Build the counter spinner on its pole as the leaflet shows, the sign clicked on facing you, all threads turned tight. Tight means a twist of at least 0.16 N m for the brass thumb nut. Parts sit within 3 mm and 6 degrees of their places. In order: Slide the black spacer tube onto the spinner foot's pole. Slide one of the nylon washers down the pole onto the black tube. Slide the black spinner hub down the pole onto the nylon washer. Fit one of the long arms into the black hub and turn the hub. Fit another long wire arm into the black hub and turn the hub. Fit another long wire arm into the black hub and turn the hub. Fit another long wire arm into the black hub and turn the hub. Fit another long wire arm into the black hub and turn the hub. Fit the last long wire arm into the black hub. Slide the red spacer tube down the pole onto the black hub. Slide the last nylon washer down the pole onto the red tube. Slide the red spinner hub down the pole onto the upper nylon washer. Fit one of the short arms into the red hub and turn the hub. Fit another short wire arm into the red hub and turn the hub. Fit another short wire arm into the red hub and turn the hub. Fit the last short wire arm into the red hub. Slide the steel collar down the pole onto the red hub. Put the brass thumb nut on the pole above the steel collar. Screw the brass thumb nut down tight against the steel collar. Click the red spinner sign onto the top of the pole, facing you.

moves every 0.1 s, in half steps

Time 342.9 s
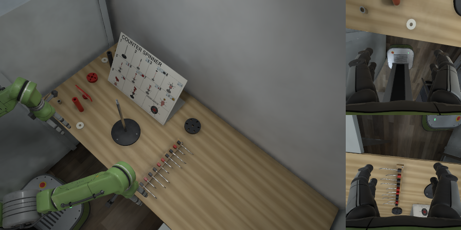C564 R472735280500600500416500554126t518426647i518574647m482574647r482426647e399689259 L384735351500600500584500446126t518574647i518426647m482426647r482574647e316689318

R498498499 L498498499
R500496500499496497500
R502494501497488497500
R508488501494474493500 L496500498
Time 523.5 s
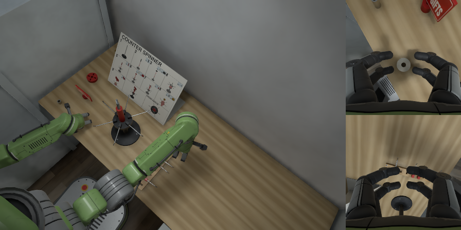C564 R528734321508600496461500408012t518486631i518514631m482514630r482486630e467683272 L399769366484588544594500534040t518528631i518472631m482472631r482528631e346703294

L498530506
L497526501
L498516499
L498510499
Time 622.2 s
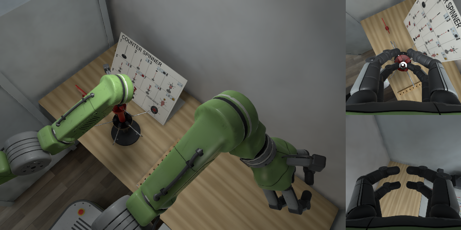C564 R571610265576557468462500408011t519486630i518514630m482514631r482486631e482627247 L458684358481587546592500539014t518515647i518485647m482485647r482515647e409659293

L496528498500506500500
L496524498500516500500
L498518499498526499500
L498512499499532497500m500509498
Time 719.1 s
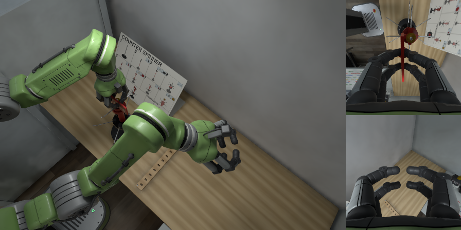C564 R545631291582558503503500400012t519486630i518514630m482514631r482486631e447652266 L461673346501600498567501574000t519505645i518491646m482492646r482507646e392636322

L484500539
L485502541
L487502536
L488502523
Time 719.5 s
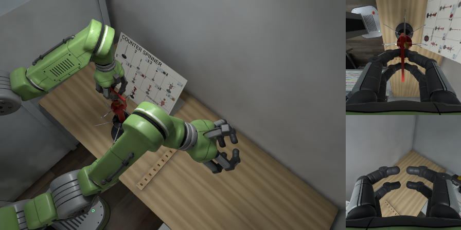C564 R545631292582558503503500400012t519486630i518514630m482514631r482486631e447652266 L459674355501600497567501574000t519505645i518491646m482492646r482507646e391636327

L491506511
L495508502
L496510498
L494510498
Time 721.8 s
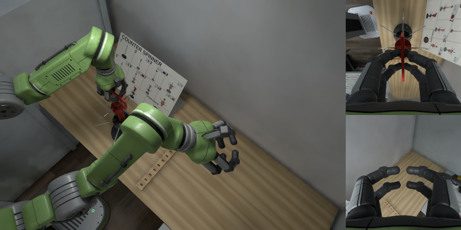C564 R544631291582557503503500400012t519486630i518514630m482514631r482486631e447652266 L459680356503600499567499575000t519505645i518491645m482492646r482507646e391642328

hold
L495536502
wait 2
L495532502
L495528502
L495520502
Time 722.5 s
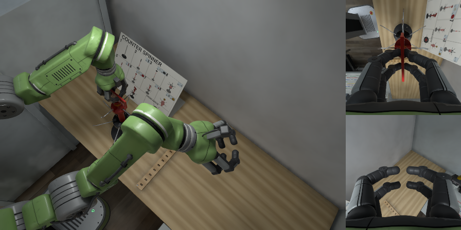C564 R545631291582557503503500400012t519486630i518514630m482514631r482486631e447652266 L459680356502600499567499574000t519505645i518491645m482492646r482507646e391642328

L495512502
L495504502
L493496501
L493494501
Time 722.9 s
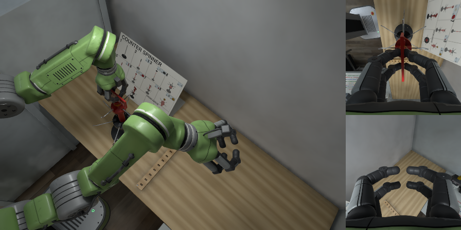C564 R545631291582558503503500400012t519486630i518514630m482514631r482486631e447652266 L459680356501600498567501574000t519505645i518491645m482492646r482507646e391641328

L495492502
L493490501
hold
hold
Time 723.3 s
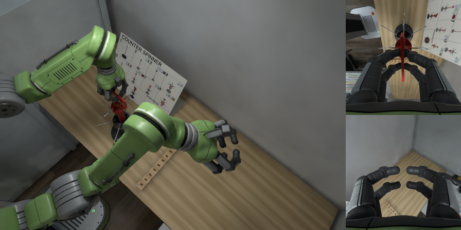C564 R545631291582558503503500400012t519486630i518514630m482514631r482486631e447652266 L459680356501600498567501574000t519505645i518490645m482492646r482507646e390641328

hold
L495492502t500484491i500525487m500526486r500475486
Lt500499500i500501500m500501500r500499500
Lt500501500i500499500m500499500r500501500
L495490502t500501499m500499499r500501499
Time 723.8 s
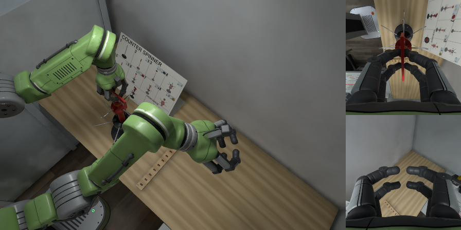C564 R545631291582557503503500400012t519486630i518514630m482514631r482486631e447652266 L459679356501600498567501574003t519507646i518488646m482490647r482509647e391641328

L496480500t500501499i500499499m500499499r500501499
L496470500t500502499i500499499m500499499r500502499
L497458507t500510501i500492500m500492499r500510500
L501448520501500498500t500515501i500484500m500485499r500515500
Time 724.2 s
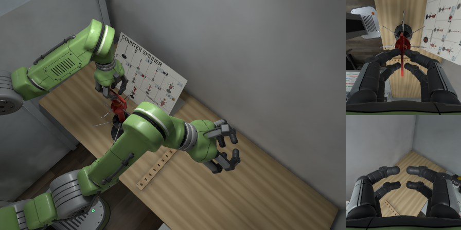C564 R545631292582557503503500400012t519486630i518514630m482514631r482486631e447652266 L459675356501600498567501574007t519509645i518486646m482487647r482510646e391636328

L502450542502500494500t500519502i500479501m500480500r500519501
L500456565505500493500t500520501i500480501m500481501r500520501
L480468580505500493500t500516500m500486500r500516500
L456482588503500493500i500494500m500492500r500510500
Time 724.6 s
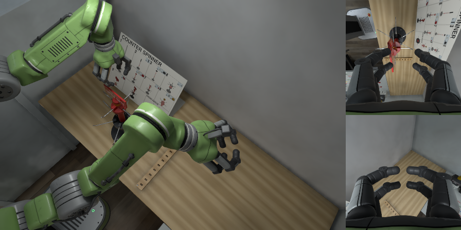C564 R545631291582558503503500400012t519486630i518514630m482514631r482486631e447652266 L460665367504600500567497574050t519531647i518465647m482468647r482531647e391628335

L428500576t500504500
L405510558
L389516535
L384516513498500504500
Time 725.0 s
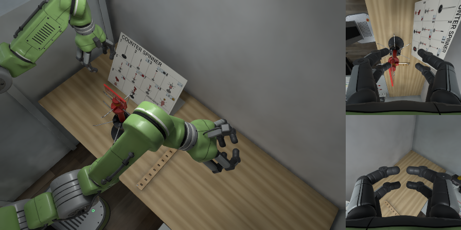C564 R545631292582558503503500400012t519486630i518514630m482514631r482486631e447652266 L442666383508600501567494574060t519538647i518462647m482462646r482537647e379634340

L394516496497500507500
L410512487495500511500
L436506487495500511500
L461502489
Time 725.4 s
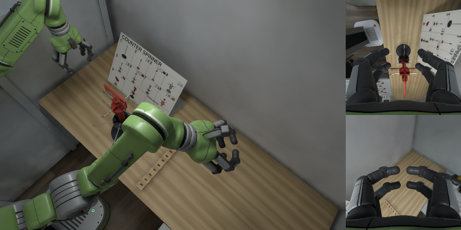C564 R545631291582558503503500400012t519486630i518514630m482514631r482486631e447652265 L423669381504600499567498574060t519538647i518462647m482462646r482538647e366635336

L481502492
L491502496498500504500
hold
hold
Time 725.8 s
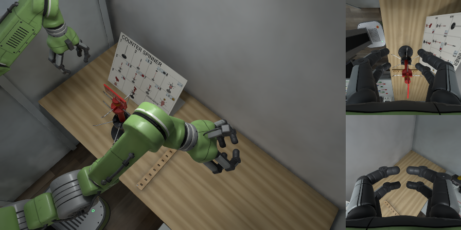C564 R545631291582558503503500400012t519486630i518514630m482514631r482486631e447652266 L421669381501600498567500575060t519538647i518462647m482462646r482538647e365634335

hold
hold
L497498497
hold
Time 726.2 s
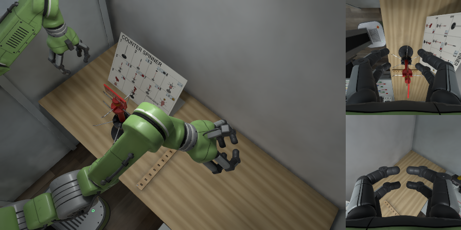C564 R545631291582557503503500400012t519486630i518514630m482514631r482486631e447652266 L421669381501600498567501574060t519538647i518462647m482462646r482538647e365634335

hold
hold
hold
hold
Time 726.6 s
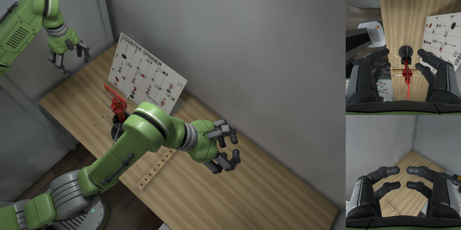C564 R545631291582558503503500400012t519486630i518514630m482514631r482486631e447652266 L421669380501600498567501574060t519538647i518462647m482462646r482538647e365634335

hold
hold
hold
hold
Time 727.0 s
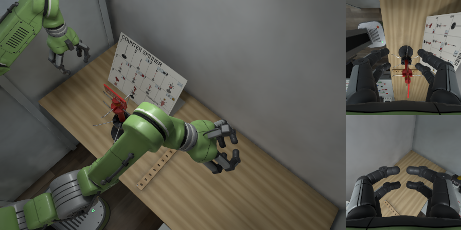C564 R545631291582558503503500400012t519486630i518514630m482514631r482486631e447652266 L421669380501600498567501574060t519538647i518462647m482462646r482538647e365634335

done
